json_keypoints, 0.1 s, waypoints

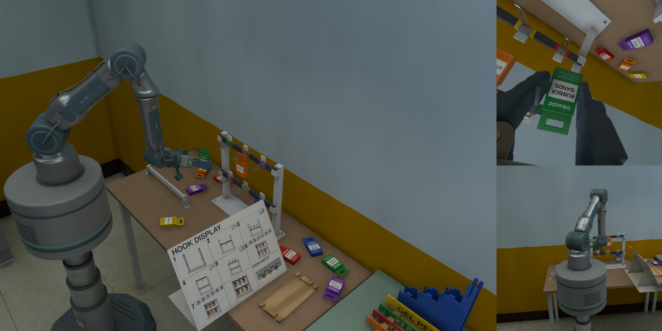R 449 -342 271, 84 -16 -52, 10 98 -14, 48. Base. Camera -760 -1264 1240, 73 41 -55, 50 -87 1
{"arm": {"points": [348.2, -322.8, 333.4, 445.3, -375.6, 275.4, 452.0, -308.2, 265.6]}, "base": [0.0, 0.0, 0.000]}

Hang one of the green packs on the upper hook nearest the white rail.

{"arm": {"points": [352.3, -335.5, 343.7, 442.0, -397.5, 284.0, 460.1, -335.6, 281.9]}}
